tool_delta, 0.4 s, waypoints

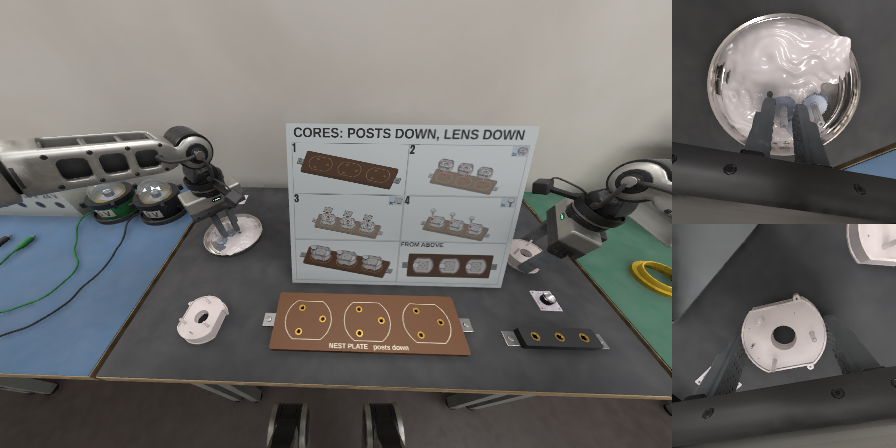R 418 395 296, -17 98 11, 53 0 85, 75. L -258 397 370, 0 100 0, -73 0 -68, 19. Base. Head 0 46. Camera 1217, 0 72 70, 100 0 0

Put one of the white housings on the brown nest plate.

R501500496500500500490 L500500494500500499500 B500500500
